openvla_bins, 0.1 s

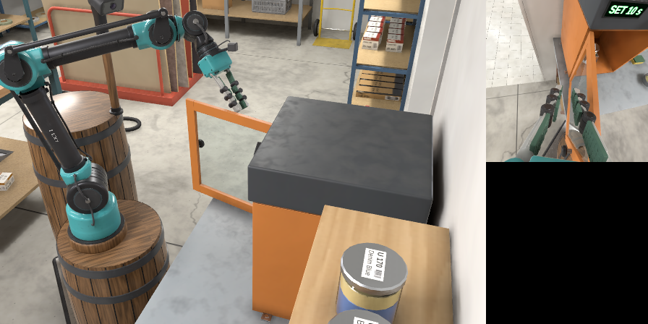R -11 -169 1385, 51 86 9, -62 44 -65, 20. Camera 1860, -1 -83 -55

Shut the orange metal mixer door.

123 133 122 128 128 128 45
